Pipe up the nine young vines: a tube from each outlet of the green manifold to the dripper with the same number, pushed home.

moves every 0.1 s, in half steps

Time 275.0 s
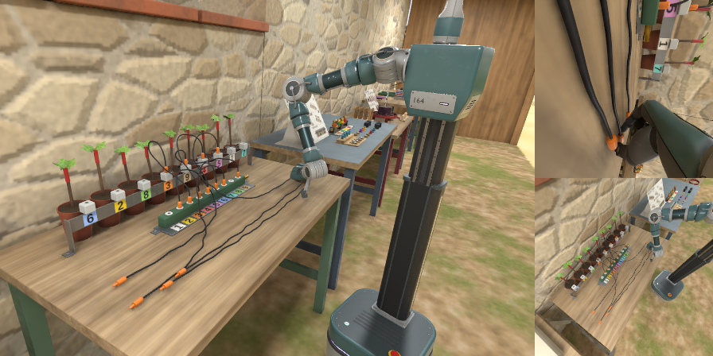C522 R547637591539560570414497551008t513531624i515565625m506544574r490540566l479539560e531537582

hold
Rt502505500i501495500
R504502499t502505500i501494500
Rt502505500i501494500
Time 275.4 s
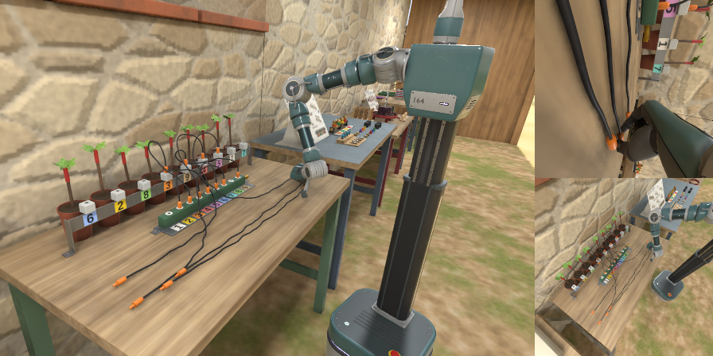C522 R546637591539560570414496551003t513535625i515563626m506544574r490540566l479539560e531537582

Rt502506500i501492500
Rt501506500i501490499
Rt501503499i501493498
Rt502509497i502487496m500500499r500500499l500500499
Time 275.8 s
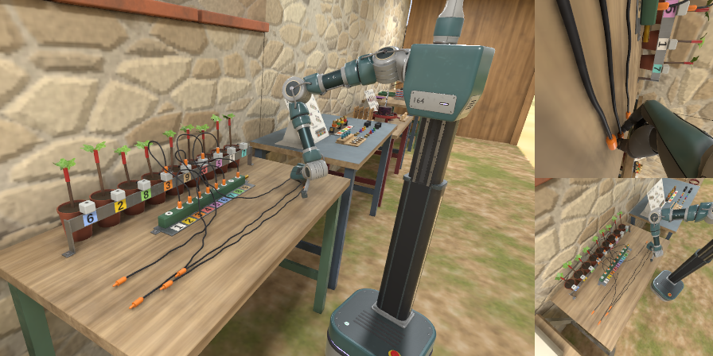C522 R546637591539560570414496551001t513537625i515562627m506544574r490540566l479539560e531537582

Rt503515494i503481493m500500497r500500497l501500497
Rt503519493i504477491
Rt503517493m500500497r500500497l501501497
Rt503518493i505476491m500500497r500500497l501501497
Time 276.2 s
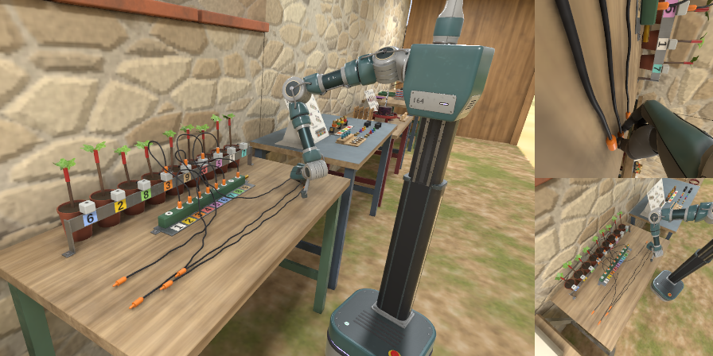C522 R546637591538560570414496551000t514539624i515561627m506544571r490540563l479539556e531537582

R504498499m500500497
R504492497i503476491m500500497r500500497l500500498
R500488490492500500500m500500497r500500497l500500498
R496472489490502500500
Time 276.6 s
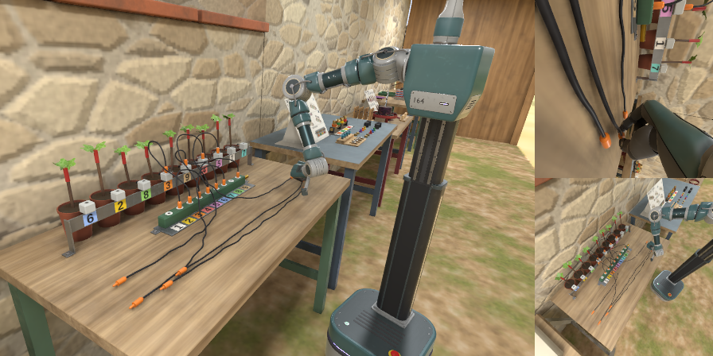C522 R546634591538561569414496551000t508540623i517559627m506544567r490540559l479540554e531535583

R484448493487508507500t509514495i500481492m500500497r500501497l500501498
R469440490479514515500t507510497i502486495m500500497l500501498
R454442487468522523500t505509498i502488496
R439448482459528531500t503511497m500501498r500501499l500501499
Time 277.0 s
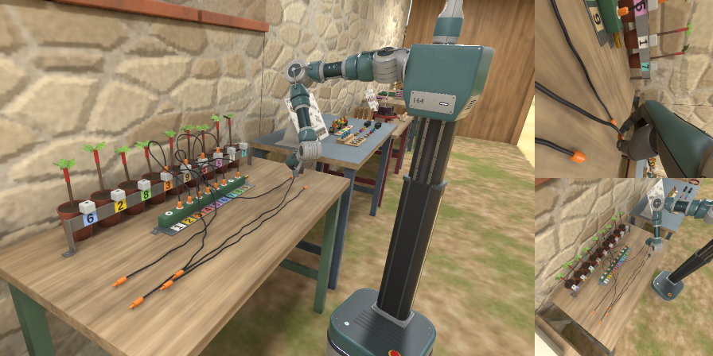C522 R538623588538577552422496562000t511536625i516558626m506544564r490541557l478541551e534523595

R430452480456530536500t502512497r500502499
R428454478457532540500t501512496
R430456476458532543500
R430458476460534545500
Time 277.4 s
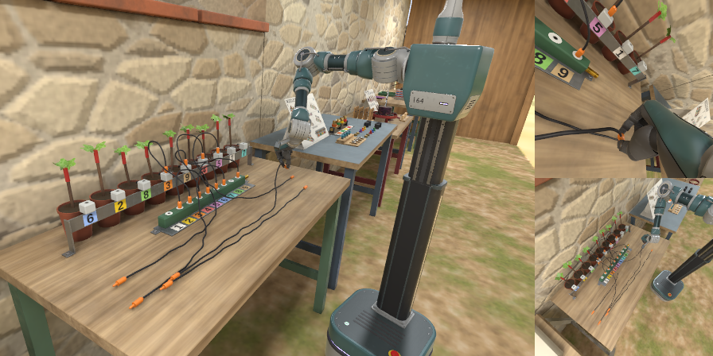C522 R522615582520596518439498579000t509537624i516558626m506545563r490543556l478541551e543510608

R429466474463534549500
R425476473467536550500
R420490468474540550500
R415504465478542552500
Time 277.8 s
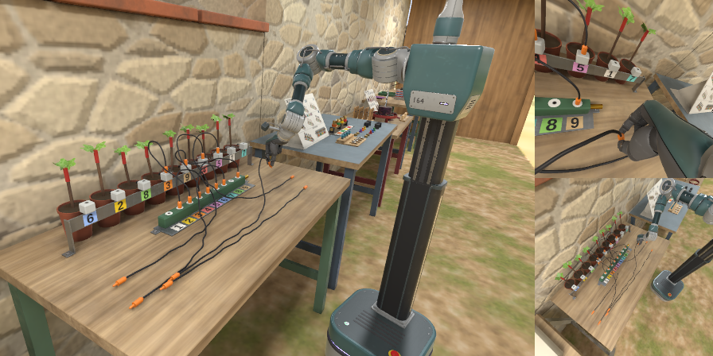C522 R505611575486599495463500593000t509537624i516558626m506545563r490543556l478541551e546508611

R412516459482544553500t503512497i502488496
R410522460486544552500t503511497i502489496
R414524459492542551500t503512497i502488496e442546420
R423522463497538546500t503514496i502486496e448544415
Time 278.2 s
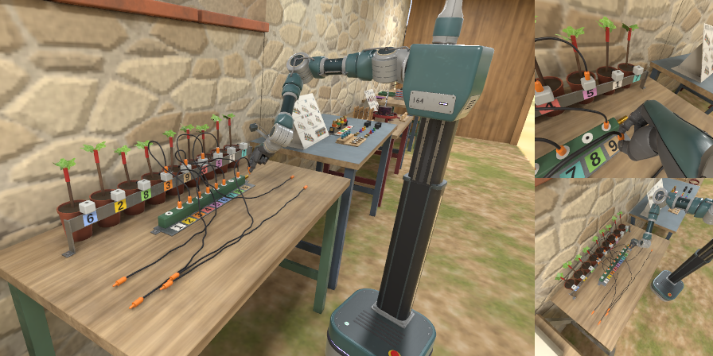C522 R484615567450587497493500600000t509537624i517558626m506545563r490543556l478541551e535516598

R439514470500530537500t503516495i502485495e460538425
R461512481499522525500t503517494i502483494
R480506490499514515500t503515495i501485494
Rt506509497i500490496
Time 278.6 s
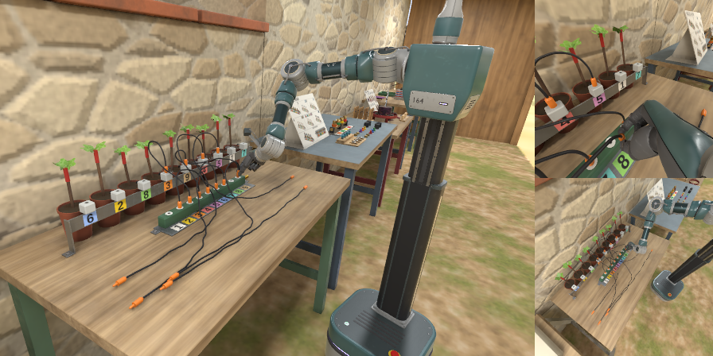C522 R475617563437578504507501600000t505539623i517558626m506545563r490543556l478541551e529522587

R500498500t507509498
hold
hold
hold
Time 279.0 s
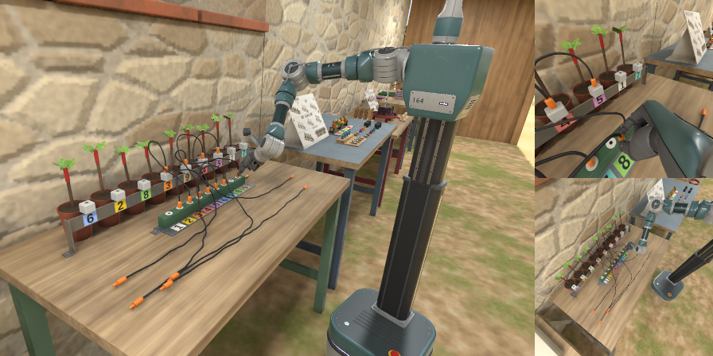C522 R475617564437578504507501600000t507537624i516558626m506545563r490543556l478541551e529523586

R504498499500500502500
R502500500
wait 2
R504498499
hold
R500498500
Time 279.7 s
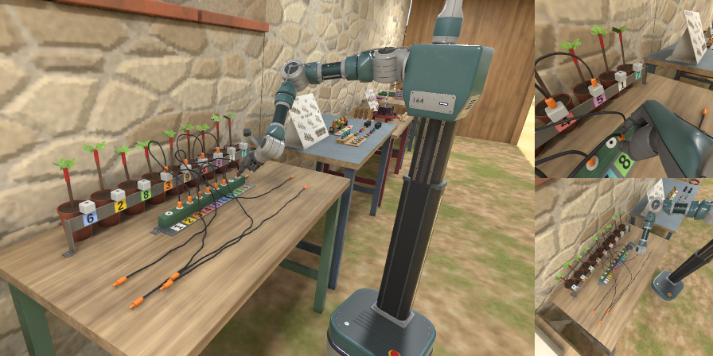C522 R475617563437577504507500600000t508537624i516558626m506545563r490543556l478541551e529523586

R483504497
R467510497
R465510497500500502500
R477506499
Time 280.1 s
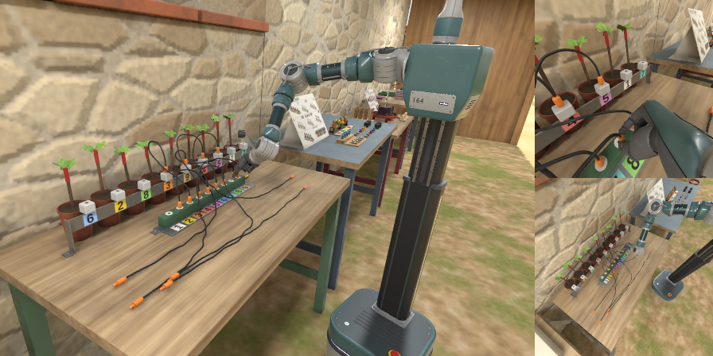C522 R470619563437577504507500600000t508537624i516558626m506545563r490543556l478541551e528525583

R492504500
R500504500
R502506502
R502506502
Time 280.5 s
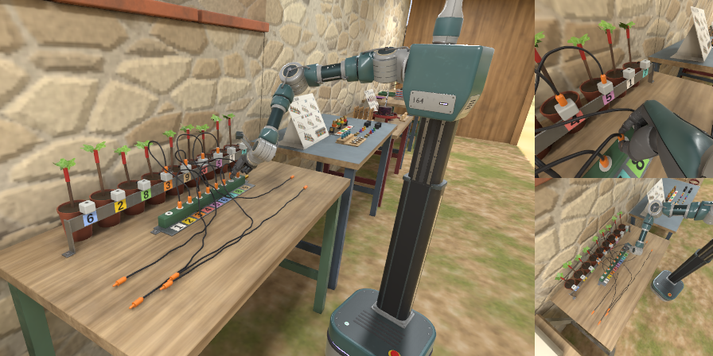C522 R468620563436577504507500600000t508537624i516558626m506545563r490543556l478541551e528526582

R502506500
R504504499
R504502501
Rt504513496i502488496
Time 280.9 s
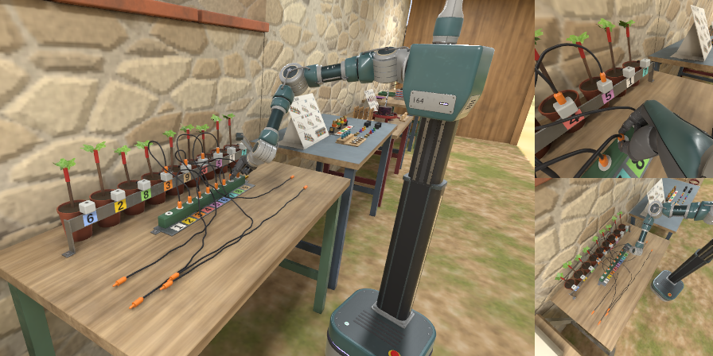C522 R468621563436577504507500600000t508537624i516558626m506545563r490543556l478541551e528526581

Rt504515495i502486495
Rt504517495i502485495
Rt504519494i502483494
Rt506524491i504479491
